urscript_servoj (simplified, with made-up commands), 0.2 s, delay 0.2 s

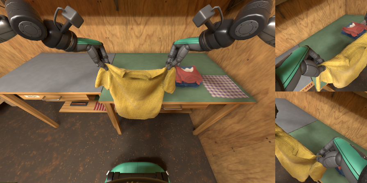R joints 87 67 -62 124 80 -66 49, 476 -132 1086, 1 31 -95, 96 25 10, 0, tips 16 41 124, 21 53 127, 3 47 125, -12 47 122, -28 49 109. L joints 104 69 -80 124 83 -60 50, 476 131 1083, 0 -31 -95, -96 26 -9, 0, tips 16 -40 124, 23 -51 126, 2 -50 125, -13 -47 122, -28 -49 110. Torso joints 244. Base. Head 0 40. Camera 139 0 1295, 68 0 -74, 0 -100 0
right: servoj([1.5236, 1.1661, -1.0800, 2.1660, 1.3898, -1.1493, 0.8551])
right: rq_move(255)
right: set_thumb([0.016, 0.041, 0.124])
right: set_index([0.021, 0.053, 0.127])
right: set_middle([0.003, 0.047, 0.125])
right: set_ring([-0.012, 0.047, 0.122])
right: set_little([-0.028, 0.049, 0.109])
left: servoj([1.8126, 1.1999, -1.4014, 2.1627, 1.4541, -1.0473, 0.8677])
left: rq_move(255)
left: set_thumb([0.016, -0.040, 0.124])
left: set_index([0.023, -0.051, 0.126])
left: set_middle([0.002, -0.050, 0.125])
left: set_ring([-0.013, -0.047, 0.122])
left: set_little([-0.028, -0.049, 0.110])
set_torso([0.244])
set_base([0.000, 0.000, 0.0000])
set_head([0.0006, 0.7014])

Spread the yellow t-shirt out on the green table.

right: servoj([1.4765, 1.1061, -1.1287, 2.0542, 1.3273, -1.0800, 0.7960])
right: set_thumb([0.019, 0.072, 0.109])
right: set_index([0.019, 0.031, 0.116])
right: set_middle([0.005, 0.039, 0.120])
left: servoj([1.7437, 1.1372, -1.4348, 2.0510, 1.3979, -0.9740, 0.8175])
left: set_thumb([0.019, -0.071, 0.108])
left: set_index([0.018, -0.030, 0.116])
left: set_middle([0.005, -0.040, 0.120])
